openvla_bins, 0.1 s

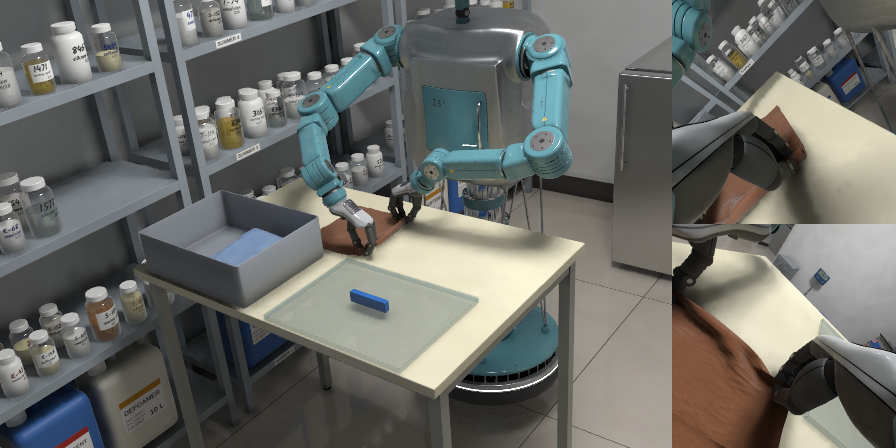R 68 63 1994, 11 89 45, 76 21 -62, 2, tips 16 42 121, 21 56 123, 4 61 123. L 189 -13 2114, 4 87 50, 76 29 -58, 0, tips 17 -42 121, 21 -56 124, 4 -57 122. Base. Camera 953, -12 -89 -44

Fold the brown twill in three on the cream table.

127 128 129 128 127 130 0 128 128 128 128 127 128 128 128 128 127 128 129 130 127 130 0 128 128 128 128 129 128 128 130 128 128 128 128
